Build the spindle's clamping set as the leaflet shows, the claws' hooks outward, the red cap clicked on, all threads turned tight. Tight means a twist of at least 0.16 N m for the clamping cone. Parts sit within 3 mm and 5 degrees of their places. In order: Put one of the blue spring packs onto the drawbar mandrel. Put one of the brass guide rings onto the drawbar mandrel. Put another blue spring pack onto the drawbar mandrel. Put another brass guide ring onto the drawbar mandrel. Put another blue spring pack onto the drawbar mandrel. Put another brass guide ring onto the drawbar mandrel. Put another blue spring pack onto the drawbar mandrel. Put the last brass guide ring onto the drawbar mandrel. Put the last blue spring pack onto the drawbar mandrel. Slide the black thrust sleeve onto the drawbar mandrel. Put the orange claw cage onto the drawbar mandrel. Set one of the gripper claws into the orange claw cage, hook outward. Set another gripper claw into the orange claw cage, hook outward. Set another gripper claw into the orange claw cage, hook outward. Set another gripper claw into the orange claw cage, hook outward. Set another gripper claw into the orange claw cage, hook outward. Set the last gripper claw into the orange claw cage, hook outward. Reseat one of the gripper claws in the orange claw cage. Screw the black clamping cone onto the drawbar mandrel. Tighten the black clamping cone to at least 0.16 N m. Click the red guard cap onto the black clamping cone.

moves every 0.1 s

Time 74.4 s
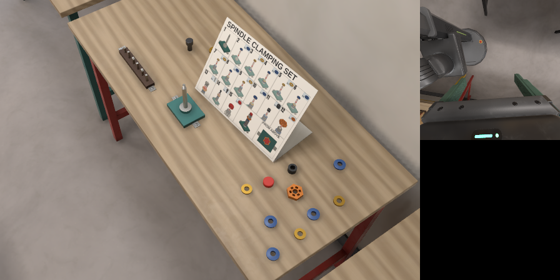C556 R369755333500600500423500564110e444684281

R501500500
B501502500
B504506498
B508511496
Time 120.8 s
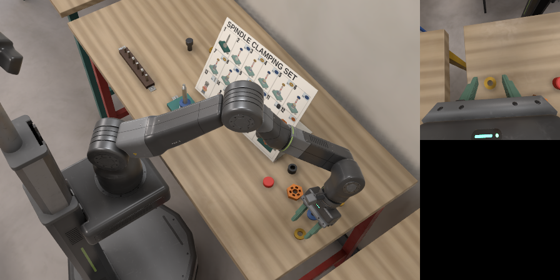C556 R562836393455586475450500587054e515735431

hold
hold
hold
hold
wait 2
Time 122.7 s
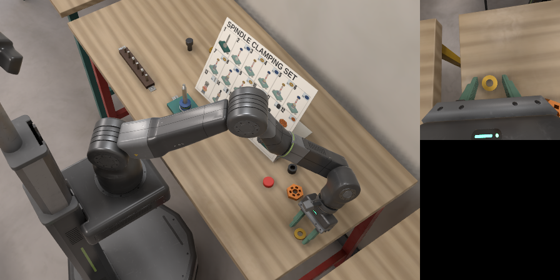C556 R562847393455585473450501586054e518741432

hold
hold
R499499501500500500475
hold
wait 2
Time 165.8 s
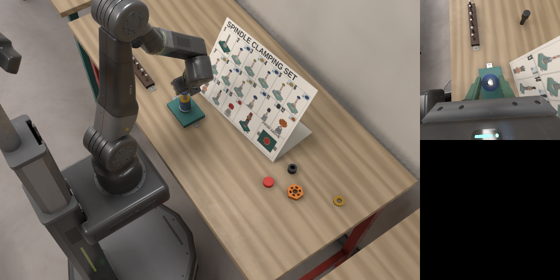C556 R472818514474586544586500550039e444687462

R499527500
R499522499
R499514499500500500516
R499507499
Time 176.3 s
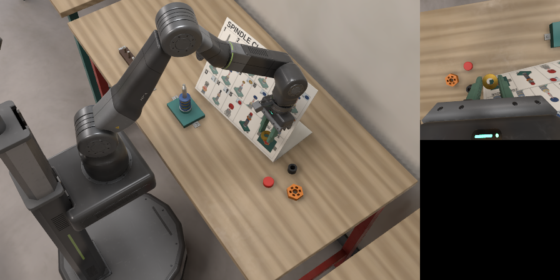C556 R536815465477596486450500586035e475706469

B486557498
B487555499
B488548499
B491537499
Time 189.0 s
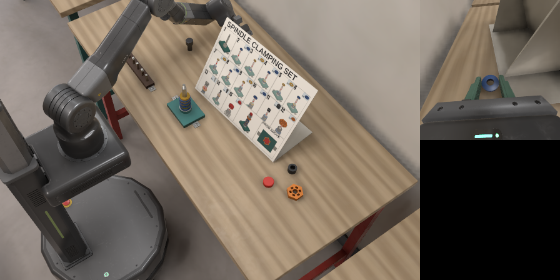C556 R531837562548559435419500441039e451750550

R448488500500507501500
R448487498500509500500
R448485497499510500500
R448483495499510500500
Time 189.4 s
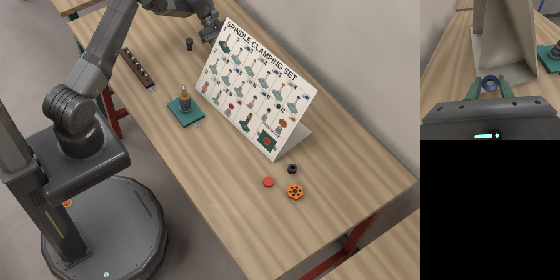C556 R508831562539558429412500452039e440739552

R449481493499511500500
R451479488499513500500
R453476484499515500500
R457473478498517500500
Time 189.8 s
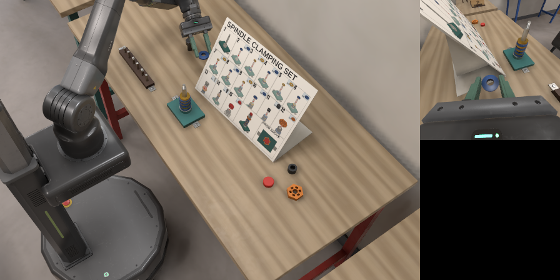C556 R488822557526557422405500469039e430729551

R463471472498518500500
R471472465499518500500
R479472460499518500500
R488475455500518500500
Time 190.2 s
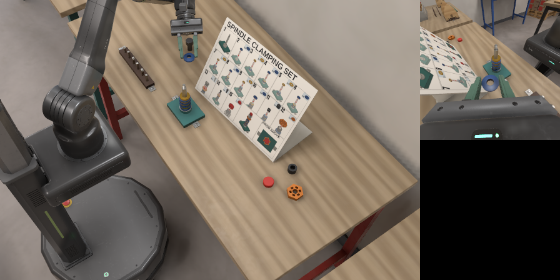C556 R476810542505556417400500494039e427718542

R494479452500516500500
R497484450501514501500
R498489451501512500500
R498495458501508500500
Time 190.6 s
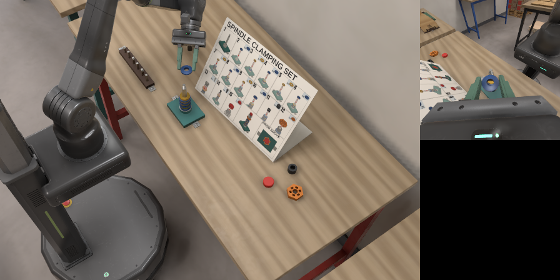C556 R475805521488557419401500514039e430709529

R496501466501504500500
R495503476500502500500
R495503484
R496501493
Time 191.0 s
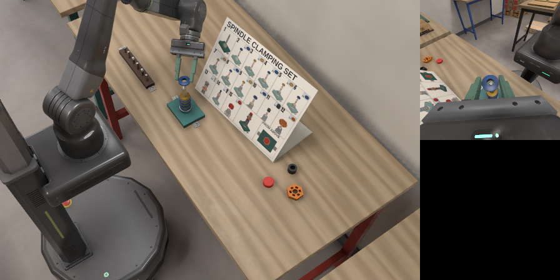C556 R473806512486557419401500517039e431706523

R498500498
hold
hold
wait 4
R499505498
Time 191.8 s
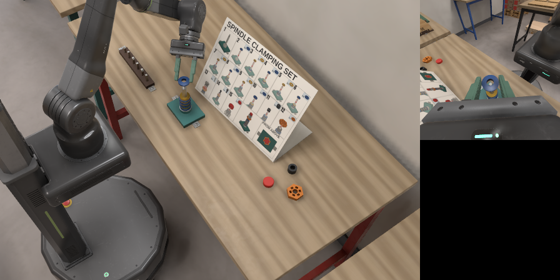C556 R473806512486557419401500517039e431705523

R499511497
R499513497
R499513498
R499514499
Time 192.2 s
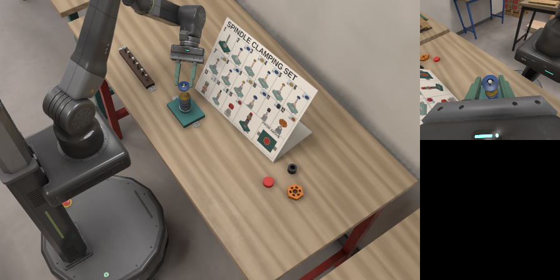C556 R473812511486557419401500517039e433708525

R500516499
R500518499
R499520499
R499516499
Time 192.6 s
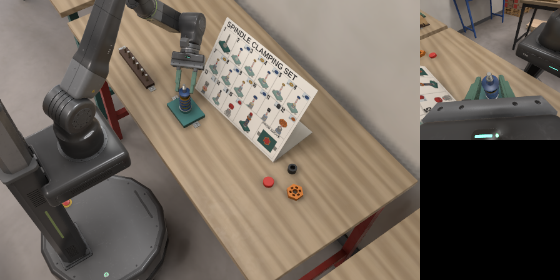C556 R473820511486557419401500517039e436712529

R499511499501500500515
R499505499
hold
hold
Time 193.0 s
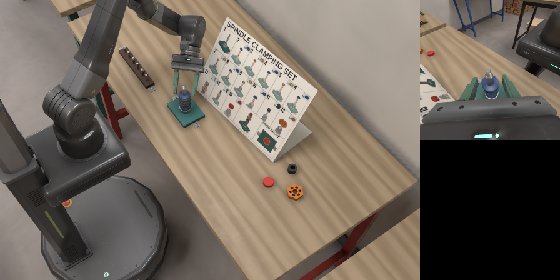C556 R473822511486557419401500517054e437714530

hold
hold
R499488500500501500500
R499476500
R500468496502503499500
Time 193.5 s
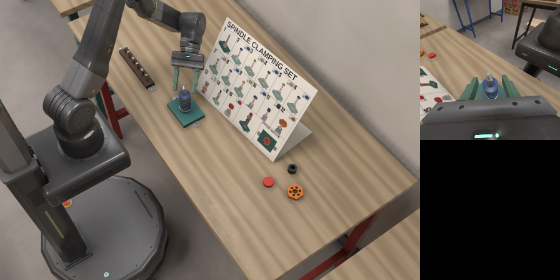C556 R473817511485557420402500518054e435711528

R502467490503505499500
R508472483504508499500
R513481478506511498500
R520491470509515497500
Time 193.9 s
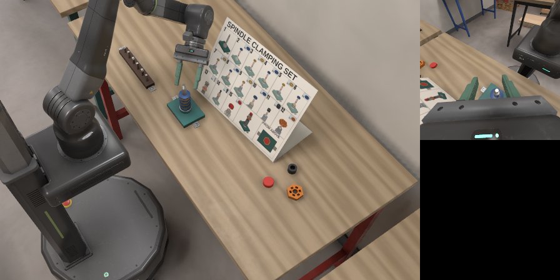C556 R476806505478563426404500529054e434703517

R525498464510519496500
R529504462510522495500
R531508463510522494500
R532511465510523493500
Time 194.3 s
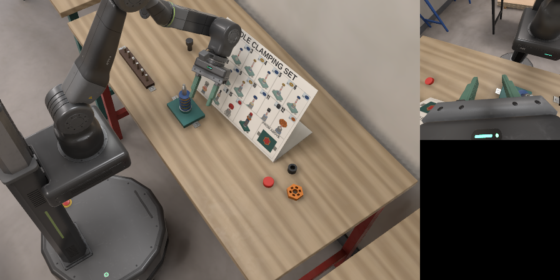C556 R488807490462575446418500557054e443703503

R533511466509524492494
R535511468508524491500
R537511469506525491500
R539512471505526491500
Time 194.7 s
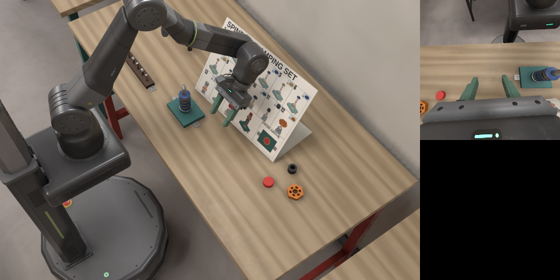C556 R504812475457585471444500583048e455708490

R540512472505526491500
R541511473504526491500
R542510474502526491500
R544511476501527492500
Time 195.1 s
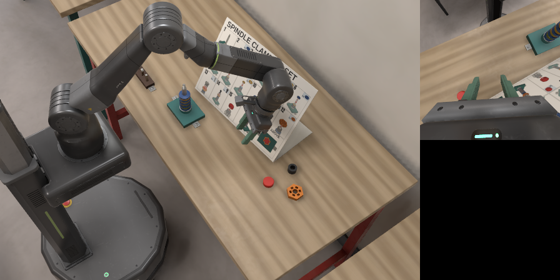C556 R522818463461592493481500598048e466717479

R545511478500527492500
R546513479499527493500
R546514481499526494500
R546516484499525495500
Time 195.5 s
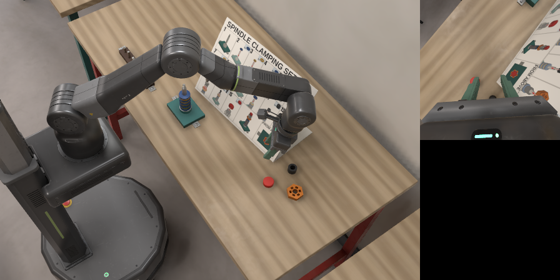C556 R543823454470595506522500598048e477731470

R544518487499523495500
R537520493499518497500
R528519498499513498500
R518516503500507499500
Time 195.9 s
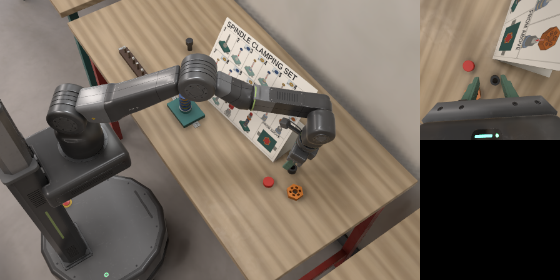C556 R560832450476596513548500588048e487749466

R510511504500503499500
R504506503
hold
hold
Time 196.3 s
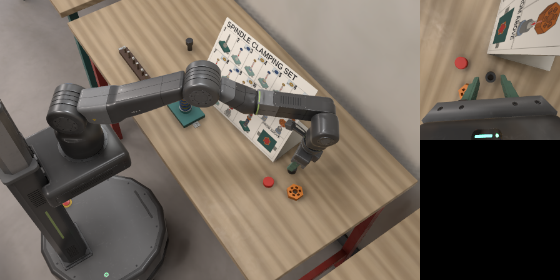C556 R563835451477596513550500586048e489754466

hold
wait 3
R497498501
hold
hold
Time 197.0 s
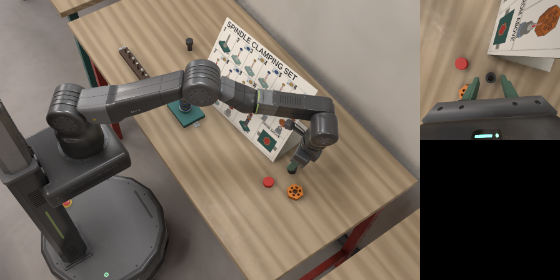C556 R562835451477596513550500586048e489753466

hold
R499508501
R499517501
R498521501
R498519501499499499500
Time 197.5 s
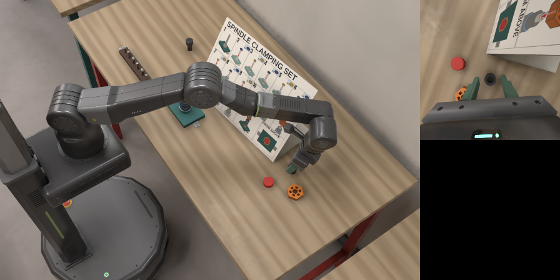C556 R562841451477596513550500586048e490756466

R498515501
R499510501500500500500
R499505500
hold
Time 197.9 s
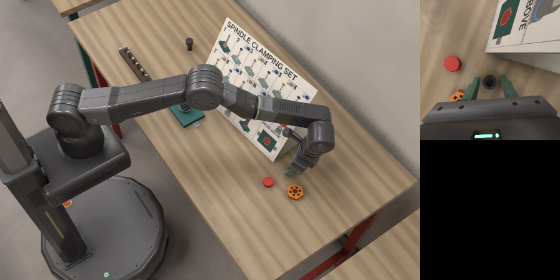C556 R562847451477597513550500587048e491758466

hold
R499498500
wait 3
R498499500500500500476
hold
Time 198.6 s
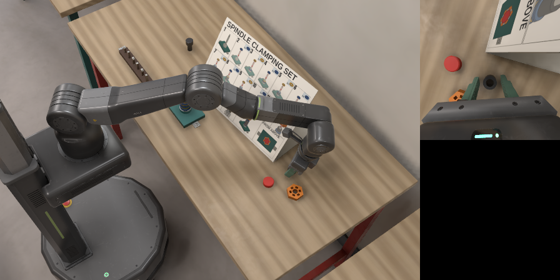C556 R562846451477597513550500587048e491758466

hold
hold
hold
hold
hold
